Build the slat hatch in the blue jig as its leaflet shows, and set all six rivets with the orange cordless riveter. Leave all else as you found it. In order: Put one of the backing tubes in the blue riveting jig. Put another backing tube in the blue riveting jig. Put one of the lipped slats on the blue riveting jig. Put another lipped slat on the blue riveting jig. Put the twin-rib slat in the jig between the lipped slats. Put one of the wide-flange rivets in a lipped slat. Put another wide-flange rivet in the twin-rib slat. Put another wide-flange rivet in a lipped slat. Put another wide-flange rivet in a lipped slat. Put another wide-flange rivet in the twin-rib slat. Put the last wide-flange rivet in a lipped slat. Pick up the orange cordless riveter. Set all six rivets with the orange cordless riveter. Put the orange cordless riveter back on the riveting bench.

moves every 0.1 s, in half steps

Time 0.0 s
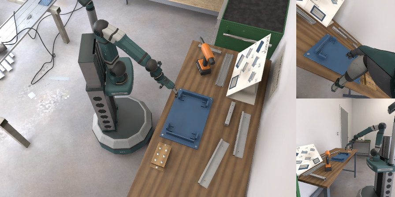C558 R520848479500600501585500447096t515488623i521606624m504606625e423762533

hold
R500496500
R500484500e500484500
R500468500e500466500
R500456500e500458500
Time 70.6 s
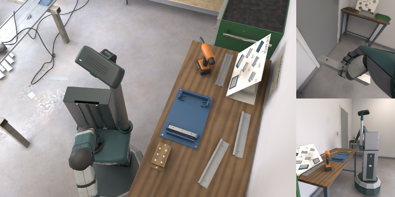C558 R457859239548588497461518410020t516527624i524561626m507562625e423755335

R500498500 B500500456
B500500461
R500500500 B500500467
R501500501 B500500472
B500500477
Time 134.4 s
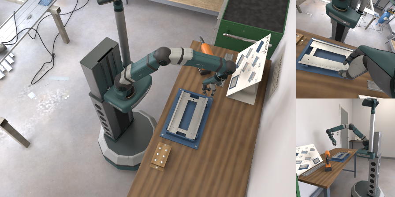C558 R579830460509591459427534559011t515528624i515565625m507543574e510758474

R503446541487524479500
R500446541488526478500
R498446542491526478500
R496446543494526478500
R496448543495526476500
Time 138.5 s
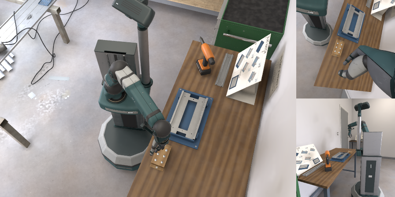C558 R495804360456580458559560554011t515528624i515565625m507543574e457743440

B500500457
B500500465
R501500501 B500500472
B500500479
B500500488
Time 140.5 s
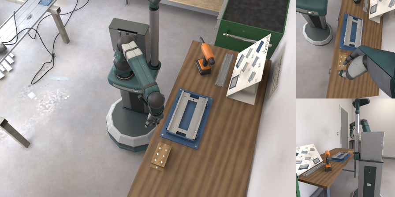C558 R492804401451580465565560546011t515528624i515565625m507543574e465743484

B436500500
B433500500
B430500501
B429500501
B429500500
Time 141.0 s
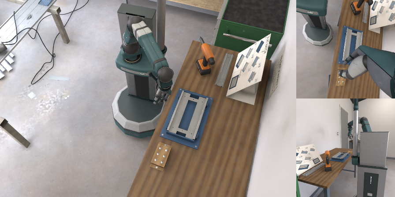C558 R503804436451580465565560546011t515528624i515565625m507543574e476743520

B427500500
B426500501
B426500501
B426500500
B427500500
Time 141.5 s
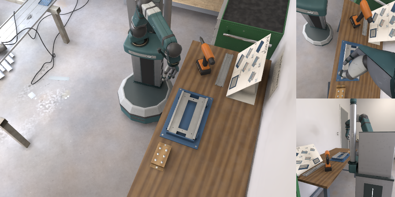C558 R516804475451580465565560546011t515528624i515565625m507543574e488743559

B428500500
B429500500
B431500501
B433500501
B435500500
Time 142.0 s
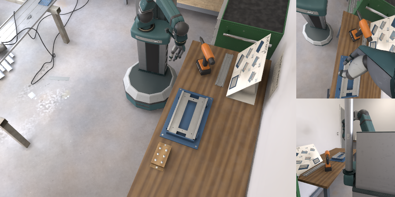C558 R527804512451580464565560546011t515528624i515565625m507543574e499743595

B438500500
B441500500
B445500500
B448500500
B453500501
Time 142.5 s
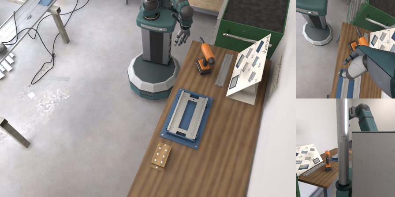C558 R536804542451580464565560546011t515528624i515565625m507543574e509743626

B457500501
B461500500
B465500500
B471500500
B476500500
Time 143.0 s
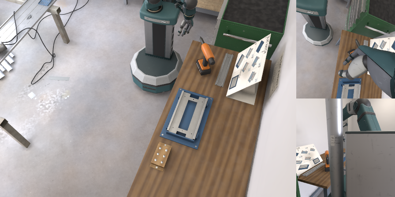C558 R543804562451580464565560546011t515528624i515565625m507543574e515743645

B481500500
B486500500
B491500500
hold
hold
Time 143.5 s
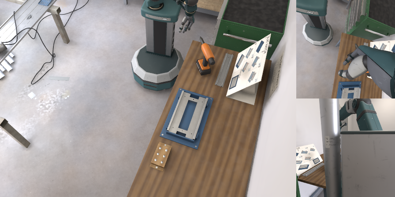C558 R545804568451580464565560546011t515528624i515565625m507543574e517743652

hold
R515482487496504499500t500488500i500512500
R532460472493510496500t500483500i500517500
R548446460490516493500
R561442456484522491500
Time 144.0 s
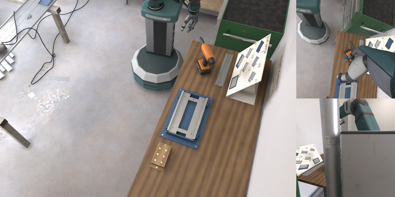C558 R551797563451579464570561538032t515514624i515580626m507544574e520746647

R574464454483526486500i500503500
R582496454483528484500
R585524454483528484500
R586540458482526481500
R585550465484524479500
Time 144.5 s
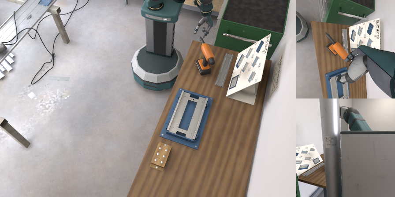C558 R573797551453581464584553510037t515511624i515583626m507544574e529755638

R587556469487524479500
R588560473488524478500
R586562476488522478500
R584564480489520476500
R582568483491520475500
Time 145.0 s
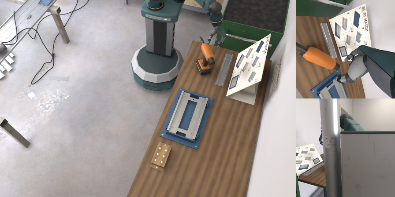C558 R596813543462586466593535485037t515511624i515583626m507544574e538763634

R580574488492518476500
R576578489494516478500
R569582494494514478500
R561588494495512479500
R552594500497512483500
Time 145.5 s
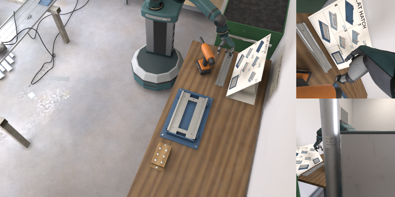C558 R616835540475591466594515470037t515511624i515583626m507544574e545771632

R547598503498510484500
R538598506498508484500
R533592509497508486500
R524570509497506489500
R516548507498504493500
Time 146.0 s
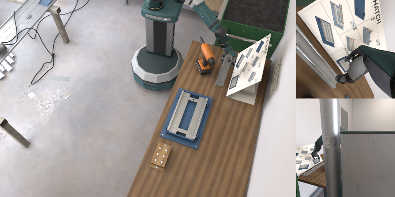C558 R626859541484593467593503462037t515511624i515583626m507544574e551780629

R509528505498502496500
R504516504
hold
R500502503
hold
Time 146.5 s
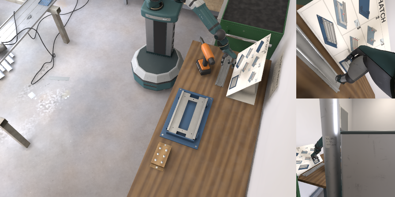C558 R627863542486593467592501462037t515511624i515583626m507544574e552781629

R500500500
hold
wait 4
R500498503
hold
hold
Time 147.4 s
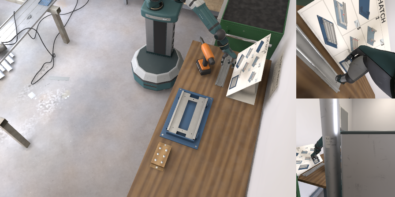C558 R627863542486593467592501462037t515511624i515583626m507544574e552781629

hold
R505512515501502499500
R507528531503502497500
R508542541506502497500
R507554542
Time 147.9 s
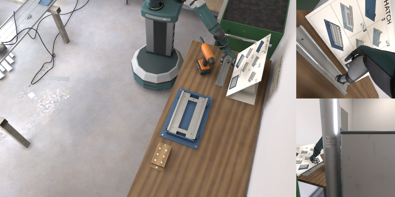C558 R629870549487594470592500461037t515511624i515583626m507544574e553780631

R505560527501500499500
R502556510
R500542503
R501528501
R501516501500500500500
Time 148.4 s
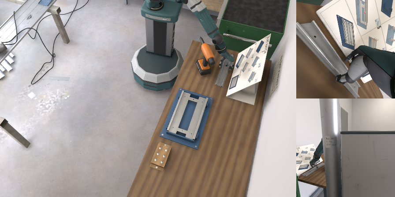C558 R629882552488595470592500461037t515511624i515583626m507544574e555785630

R500510500
R500506500
hold
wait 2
Rt500506500i500495500
hold
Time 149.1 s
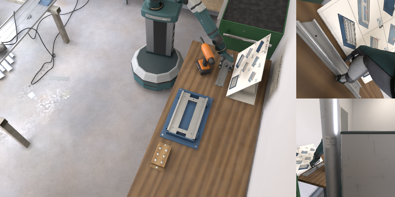C558 R629883551488595470592500461034t515513624i515581626m507544574e555786630

hold
Rt500504500i500495500
Rt500504500i500495500
Rt500499500i500495500
Ri500494500
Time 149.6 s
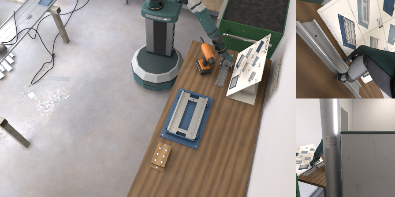C558 R629883551488595470592500461028t515515624i515573626m507544574e555786630

Ri500494500
Ri500494500
Rt501509499i501491498m500500499
Rt501519497i502484495m500500497
Rt502526495i503477493
Rt502522496i503479494m500500497
Rt501514498i502486497m500500497
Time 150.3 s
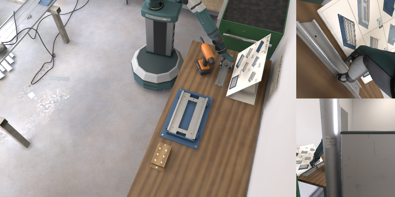C558 R629883552488595470592499461027t515516624i515571625m507544571e555786630

Rt501511499i501489498m500500497
Rm500500497
Rm500500497
R499500499i502489498m500500497
hold
Rm500500497
hold
Rm500501498
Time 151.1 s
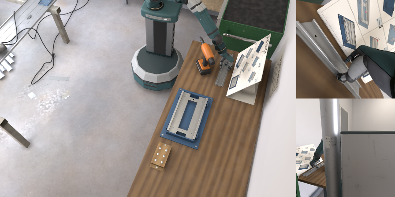C558 R629883552488595470592499461027t515516624i515572626m507544564e555786630

hold
hold
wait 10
R500488500
R500474500
R500454500
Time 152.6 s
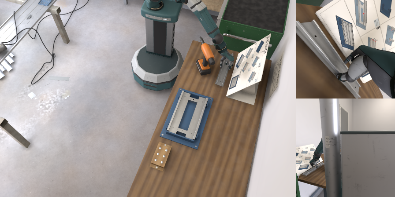C558 R629879552488595470592500461026t515517624i515571626m507545563e555785630

R499440499t501513498i501487497
R500436500t501515497i502485496
R500440500t501518497i502483495
R500454500t501520496i502481494
R497468500t501523495i502479494
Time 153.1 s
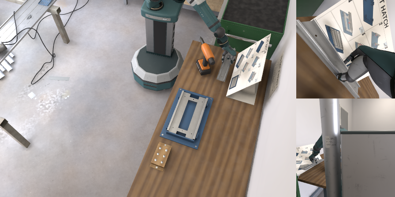C558 R629866552488595470592500461026t515517624i515570625m507545563e552777633

R499478499t502524495i503478494
R500486500
hold
hold
hold
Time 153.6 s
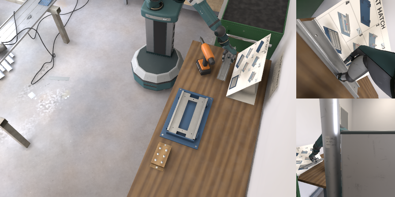C558 R629863551488595470592500461025t515517624i515570625m507545563e552776633

R505474513500498500500
R511448529497494500500
R514426543497490500500
R516416550497490500500
R514412558497488500500
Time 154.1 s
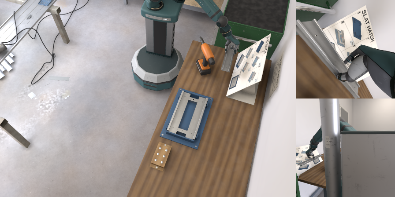C558 R633846561490594467595498468025t515517625i515570625m507545563e550767640

R512410560496488499500
R506410563496488499500
R505412565497488500500
R502418565497488500500
R499426562497488500500
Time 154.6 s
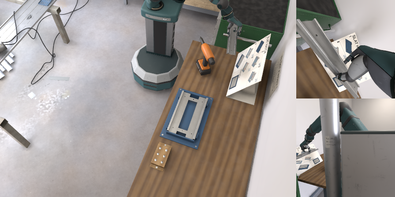C558 R634823578495592462598497478025t516517625i515570625m507545563e542752653

R497444550497492500500
R498462534499494501500
R498476520
R499486513500498500500
hold
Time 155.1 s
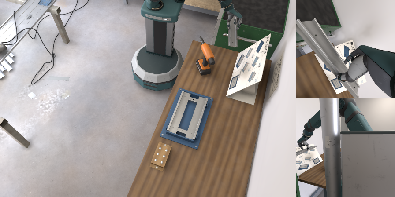C558 R634816585496592460598497483025t516517625i515570625m507545563e537747659

hold
R500498500
hold
B499500499
B499500489
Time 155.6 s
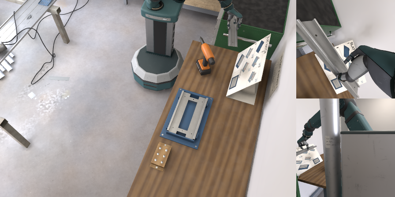C558 R633815585496592460598497483025t516517625i515570625m507545563e537747659

B500500472
R496498496 B500500455
Rt501524494 B500500448
B500500451
B500500464
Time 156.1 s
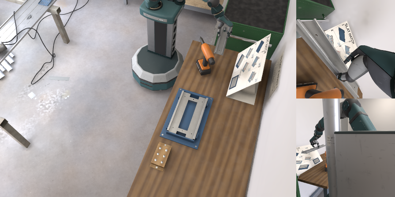C558 R612815565489592462594497466025t516517624i515570626m507545563e531747655

B501500483
R502498504 B504500497
B511500502
B519500501
B527500500
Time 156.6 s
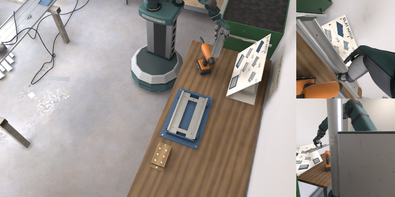C558 R608815559489592462594497465025t516517624i515570626m507545563e527747650

B535500500
B542500501
B549500500
B555500500
B559500500
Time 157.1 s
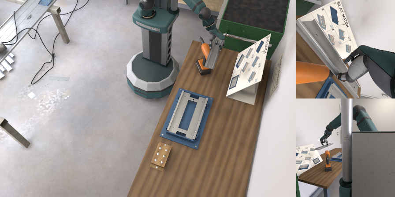C558 R596815536489592462594497465025t516517624i515570626m507545563e516747629

B563500500
R500498500 B567500500
B569500500
B570500500
B570500500
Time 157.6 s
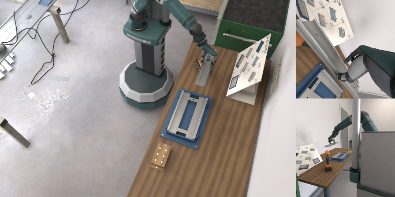C558 R579815502489592462594497465025t516517624i515570626m507545563e499747596

B568500500
B567500500
B564500499
Rt500523495i503478493 B560500499
B555500500
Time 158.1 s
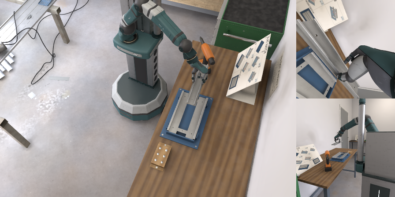C558 R562815471489592462594497465025t515517624i516570625m507545563e483747564

B550500500
B543500500
B537500500
B529500500
B521500500
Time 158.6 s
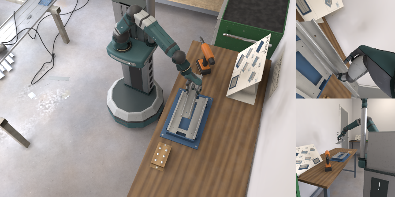C558 R553816453489592462594497465025t514517624i516570625m507545563e472747544

B512500500
hold
hold
hold
hold
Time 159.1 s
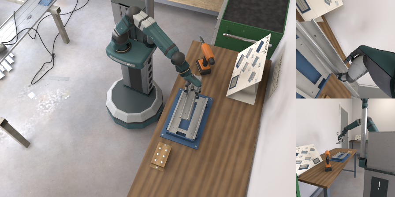C558 R552815451489592462594497465025t514517624i516570625m507545563e471747542

R500502500
R503524500
R504550498t502524495
R504578496
R504594498
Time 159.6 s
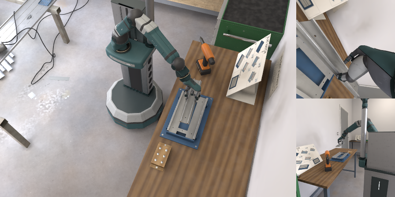C558 R553829451489592462594497465025t514517624i516570625m507545563e473749539

R501602501
R499600504
R496592507
R496582507
R497570506
